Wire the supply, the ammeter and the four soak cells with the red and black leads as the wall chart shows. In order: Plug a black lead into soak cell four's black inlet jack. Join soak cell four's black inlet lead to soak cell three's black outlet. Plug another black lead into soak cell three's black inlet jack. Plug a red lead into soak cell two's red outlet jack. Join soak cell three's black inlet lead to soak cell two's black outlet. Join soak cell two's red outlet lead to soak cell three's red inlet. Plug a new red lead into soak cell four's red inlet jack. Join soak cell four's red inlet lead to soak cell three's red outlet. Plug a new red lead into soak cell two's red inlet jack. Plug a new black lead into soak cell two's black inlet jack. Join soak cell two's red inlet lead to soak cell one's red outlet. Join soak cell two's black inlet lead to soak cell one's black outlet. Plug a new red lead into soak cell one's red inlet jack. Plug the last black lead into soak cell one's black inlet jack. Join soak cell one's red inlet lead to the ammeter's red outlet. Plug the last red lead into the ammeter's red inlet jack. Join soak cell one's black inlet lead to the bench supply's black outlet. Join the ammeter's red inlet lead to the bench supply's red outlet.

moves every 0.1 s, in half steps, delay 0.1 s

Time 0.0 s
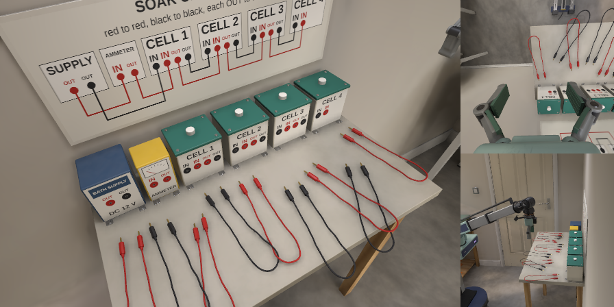C545 R611571386500600500412500453096e613524363

hold
B505500500
B517500500
B533500500
B547500500
B554500500
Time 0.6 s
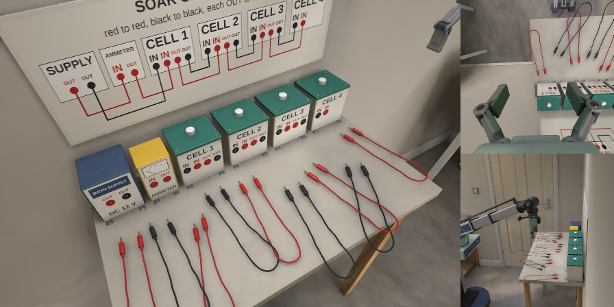C545 R607571394500600500412500453096e610524369

B555501500
B550501501
B539500501
B523500500
hold
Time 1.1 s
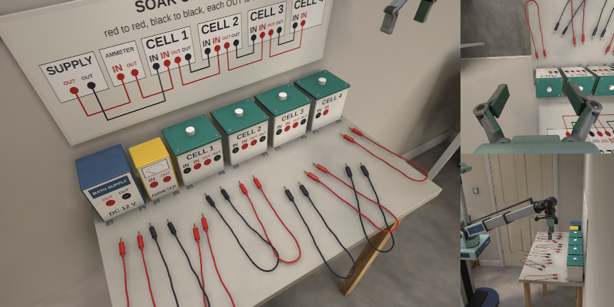C545 R594571417500600500412500453096e597524393

hold
hold
hold
hold
hold
R501528475500500500460
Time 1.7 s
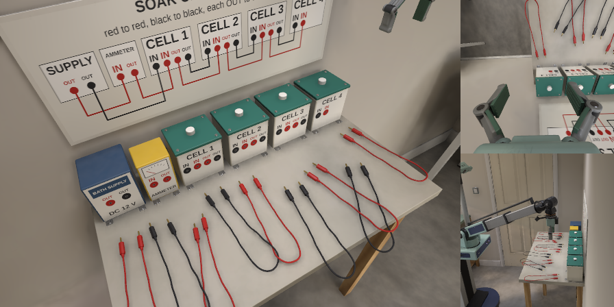C545 R594571417500600500412500453096e596524394

R501558449500500500460
R500588423500500500460
R500602411500500500460
R500608404500500500460
R501612402500498500469
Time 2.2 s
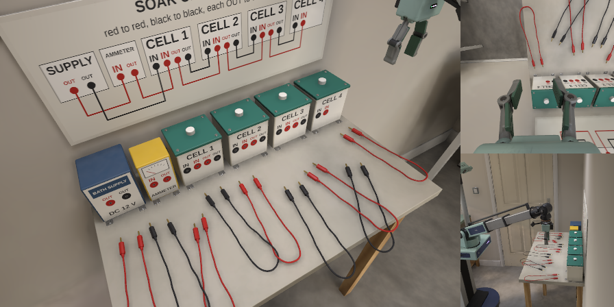C545 R594585405500600500412500453055e596535384

R501610402
R500610404
R500598416
R499580429
R499550455
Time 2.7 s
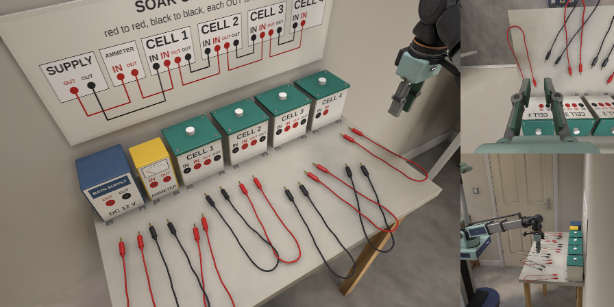C545 R594606387500600500412500452024e597556363

R500526477
hold
hold
hold
R492518502500512500500
R485540502500522500500
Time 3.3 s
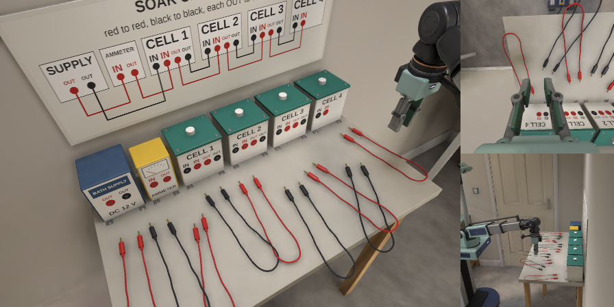C545 R594612381500600500412500452024e597562357

R476560504500532500500
R475568503500538500500
R472572504500540500500
R473572502500540500500
R475566503500536500500
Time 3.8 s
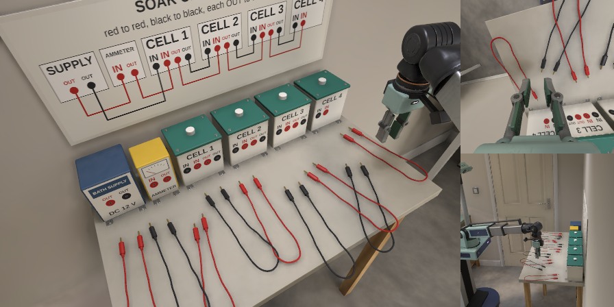C545 R590623382500600500404500472024e593572358

R479554504500530500500
R486536501500520500500
R493518500
hold
hold
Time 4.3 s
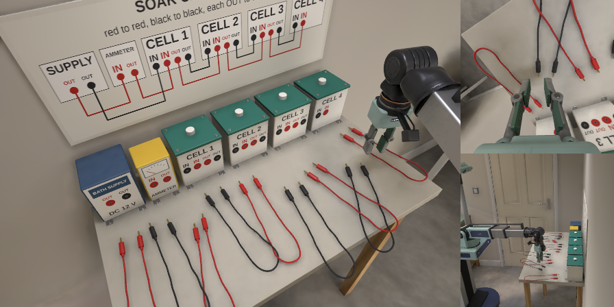C545 R586634382500600500400500491024e590581358

hold
R500528496
R498558492500502500500
R497586489
R498594492
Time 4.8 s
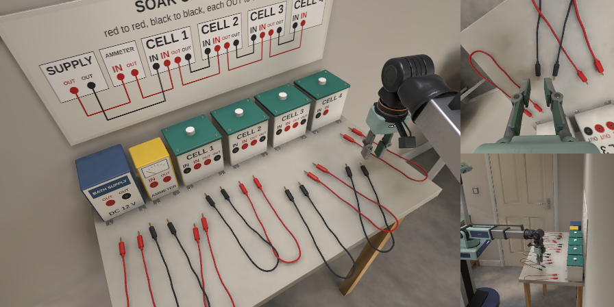C545 R586639382500600500400500492024e589584358

R499580495
R499558497
R498532499
R500514500
hold
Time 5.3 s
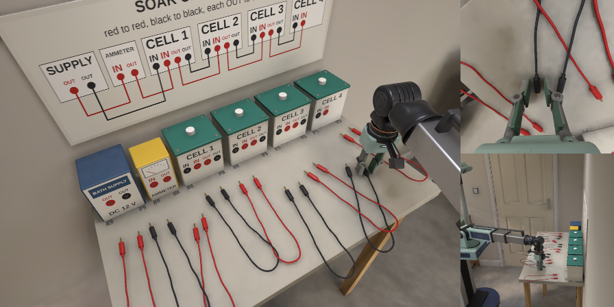C545 R585653381500600500400500493024e589597356

R500500500500502500476
R500500500
hold
hold
hold
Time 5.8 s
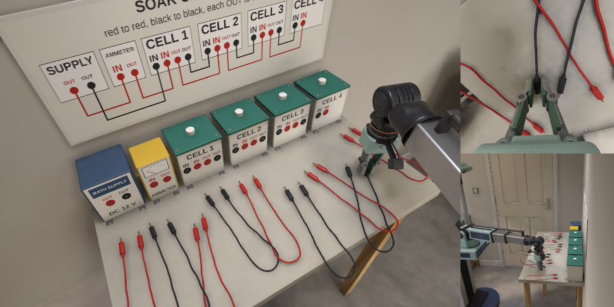C545 R585653381500600500400500493012e589598356

hold
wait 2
R499476502500496500500
R497452505500492500500
R488436523500486500500
R478438545500480500500
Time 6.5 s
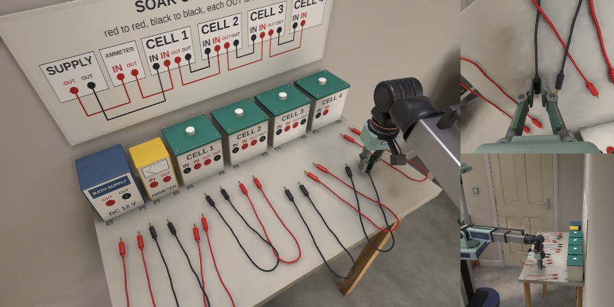C545 R585649381500600500400500491012e589595357

R463452573500474500500
R450468594500470500500
R445478607500466500500
R442486612500466500500
R443488610502466501500
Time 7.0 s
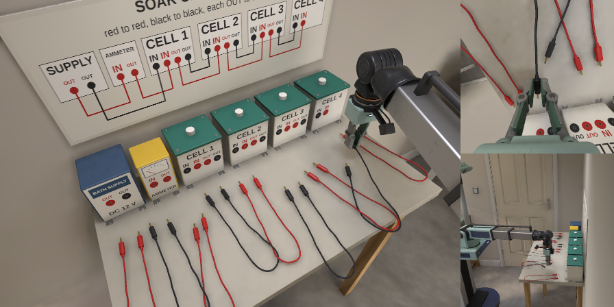C545 R577640398500600500404500471012e582586371

R445492607502468501500
R452496590502474501500
R463500569500482500500
R478502540
hold
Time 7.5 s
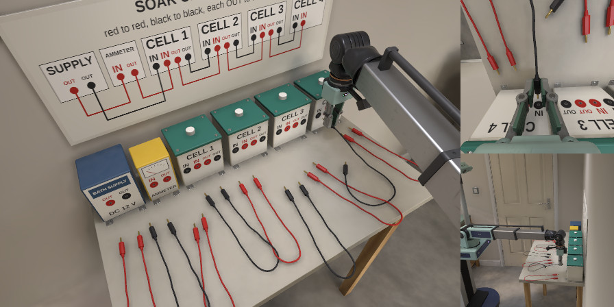C545 R567639417500600500412500453012e572585392

hold
hold
hold
hold
hold
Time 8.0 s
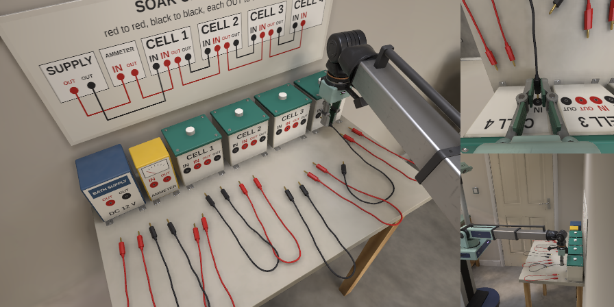C545 R566639418500600500412500453012e571585394

R499500502
R499500506
R495500511
R494502513
R492502514
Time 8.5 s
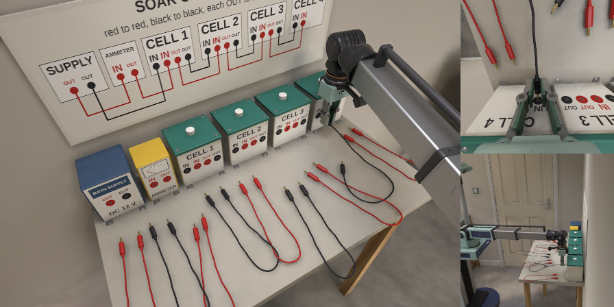C545 R565639420500600500412500453012e571585395

R492500514
R492500514
R493500515
R493500515
R492500516
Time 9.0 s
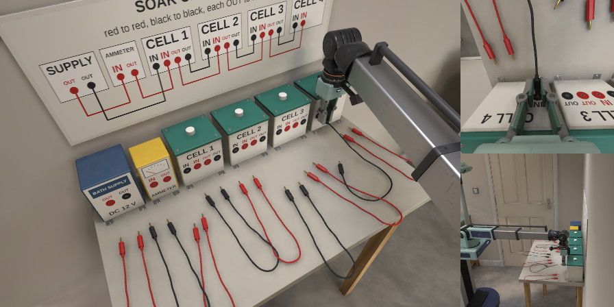C545 R564639422500600499412500453012e569585398

R491500518
R491502518
R489502522
R488502523
R488502523
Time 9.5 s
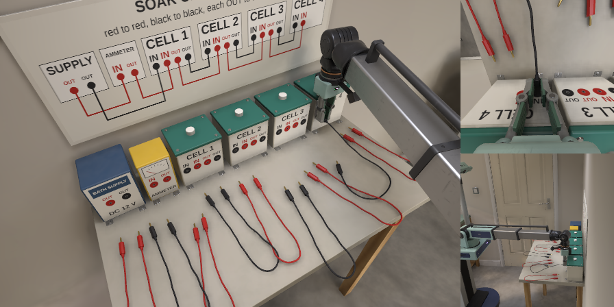C545 R563639424501600499412500453012e568585400

R492502516
R494502513
R498502508
R500502504
R501502498
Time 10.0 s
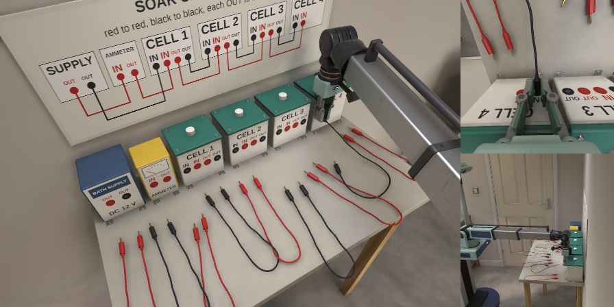C545 R563639424501600498412500453012e568585401

hold
R501502498
hold
hold
R501500498500500500510
R501500498500500500506
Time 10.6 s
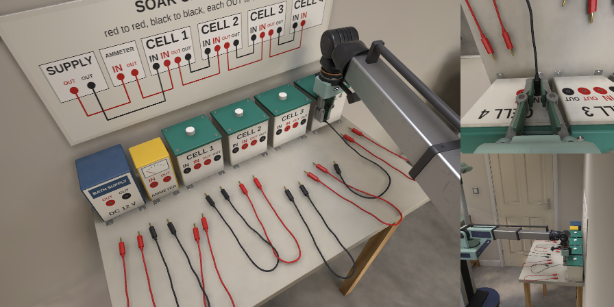C545 R563639424500600500412500453012e568585400

hold
hold
R502496497
R506480487
R510466471500506500504
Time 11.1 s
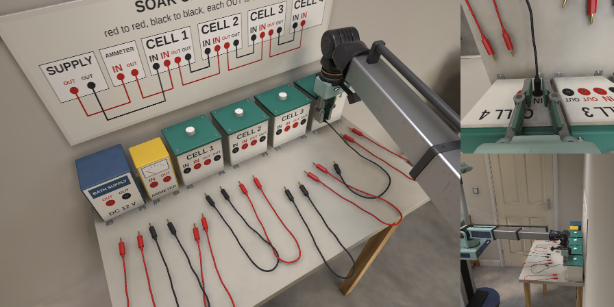C545 R563639423500600500412500453018e569585399

R512466442500520500500
R512476414500534500500
R510490394500544500500
R511496385500548500500
R510500382500550500500
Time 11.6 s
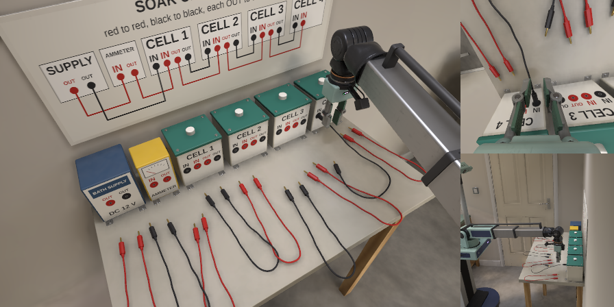C545 R566634409500600500404500470022e571580387

R508500386499548502500
R507500399499542502500
R505500421499534502500
R504500451498520499500
hold
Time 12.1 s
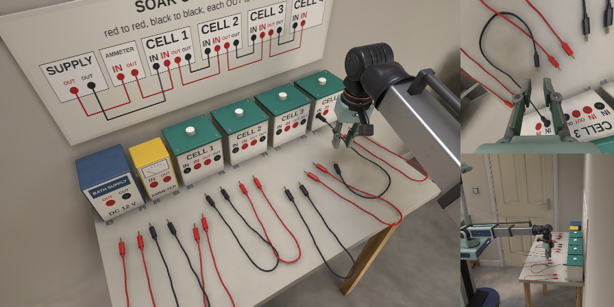C545 R567634388499600501400499501022e573581365

hold
hold
R500530496500494500500
R499560490500490500500
R499588490500484500500
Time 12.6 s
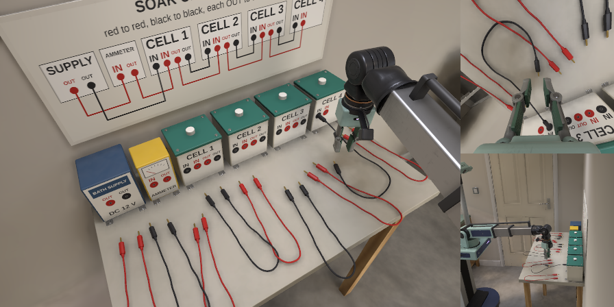C545 R567636386500600500400500501022e573581362

R499596490500484500500
R499582495500488500500
R499560497
R500532500
hold
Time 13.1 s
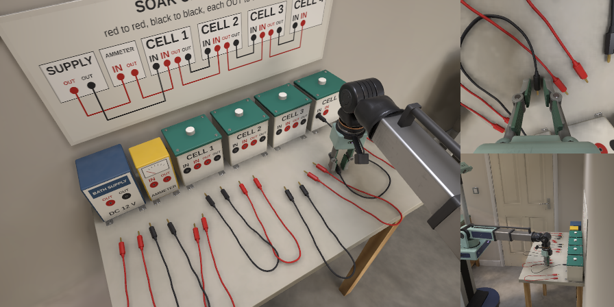C545 R567652384500600500400500493022e573596360

hold
R500500500500500500478
hold
R500500500
hold
hold
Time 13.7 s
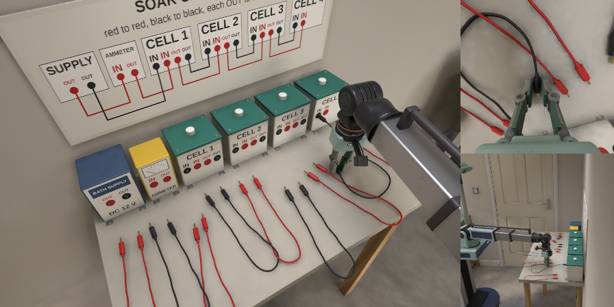C545 R567653384500600500400500493012e573598360

hold
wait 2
R499476502500496500500
R497452505500490500500
R488434523500482500500
R478436545500474500500
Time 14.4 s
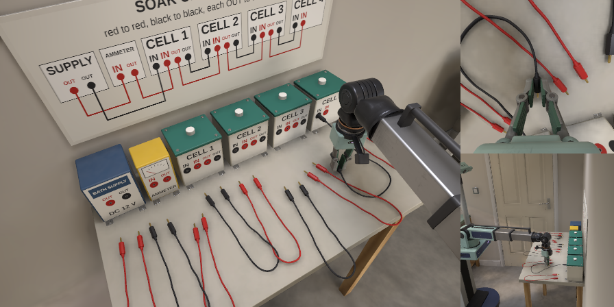C545 R567650385500600500400500491011e573595360

R463448573500466500500
R452464595500460500500
R445478607500458500500
R445486607500458500500
R451494592500466500500
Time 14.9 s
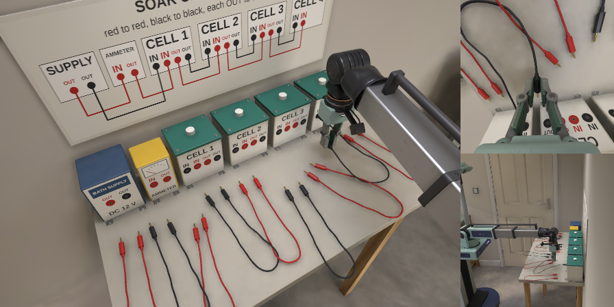C545 R560640399500600500405500468011e566586375

R463498569502478501500
R478502540502488501500
R489500519
hold
R499500502
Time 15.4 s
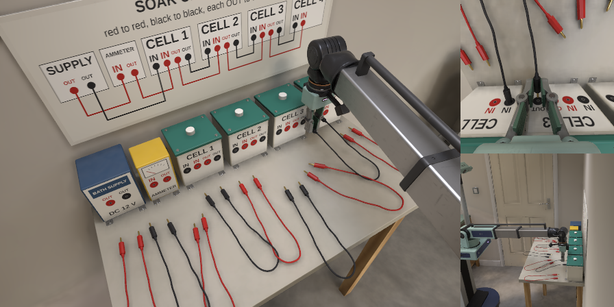C545 R553640413500600500412500453011e559585389

hold
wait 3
R498500503
R497500505
R497500510
R495500511
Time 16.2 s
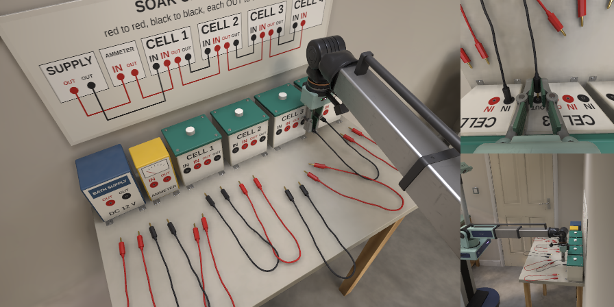C545 R552640413500600500412500453011e559585389

R494500513
R492500514
R492500514
R491500515
R492500516
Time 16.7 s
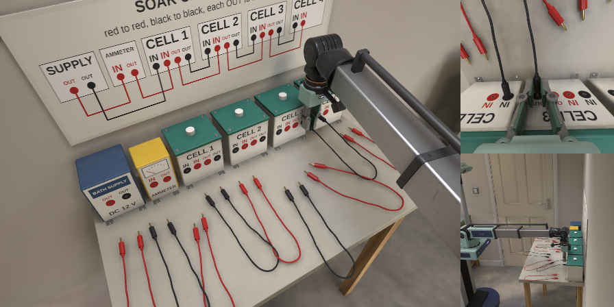C545 R551640416500600500412500453011e558585392

R491500518
R492500516
R490500520
R488500523
R488502523
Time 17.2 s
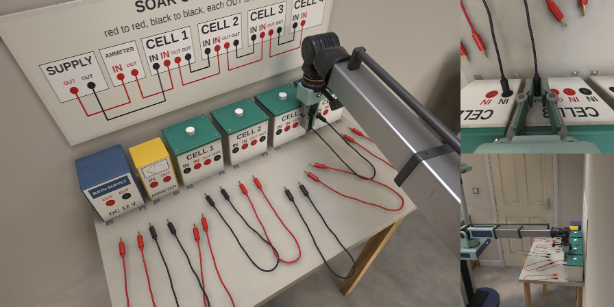C545 R550639418500600499412500452011e557585394

R493500515
R495500511
R497500505
R499500502
R501500498
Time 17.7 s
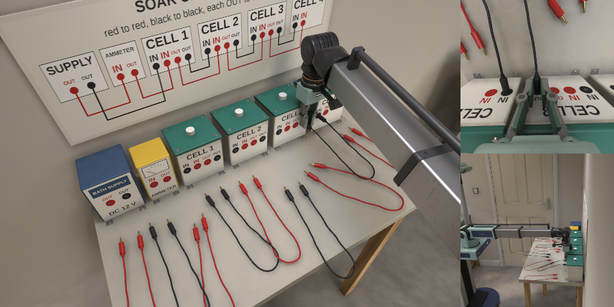C545 R550639418500600499412500453011e557585395

R502500497
hold
hold
R502500497498500499510
R502500497498500499506
hold
